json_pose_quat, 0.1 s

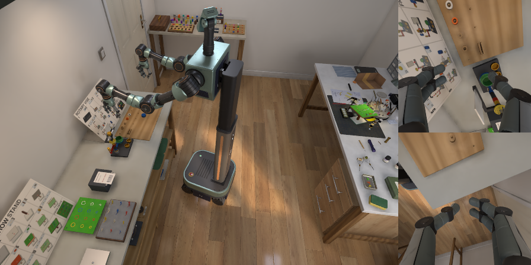R 650 -150 210, 0 0 -100, 100 -10 0, 17, tips 0 -18 146, 12 16 147, -12 16 147. L 643 312 200, 0 0 -100, -99 17 0, 79, tips 0 54 146, 12 -43 145, -12 -42 144. Base. Camera -392 1206 1384, 26 -61 -75, -92 -39 0
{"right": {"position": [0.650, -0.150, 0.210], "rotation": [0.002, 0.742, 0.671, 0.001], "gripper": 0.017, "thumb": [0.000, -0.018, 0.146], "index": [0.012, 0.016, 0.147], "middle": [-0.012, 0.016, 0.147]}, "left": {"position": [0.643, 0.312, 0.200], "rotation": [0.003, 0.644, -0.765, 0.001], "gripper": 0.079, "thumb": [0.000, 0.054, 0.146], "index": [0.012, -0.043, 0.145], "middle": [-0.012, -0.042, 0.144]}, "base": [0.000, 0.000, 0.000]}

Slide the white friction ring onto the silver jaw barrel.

{"right": {"position": [0.649, -0.150, 0.211], "gripper": 0.018, "index": [0.012, 0.017, 0.147], "middle": [-0.012, 0.017, 0.147]}, "left": {"gripper": 0.061, "thumb": [0.000, 0.045, 0.145], "index": [0.012, -0.031, 0.130], "middle": [-0.012, -0.030, 0.130]}}
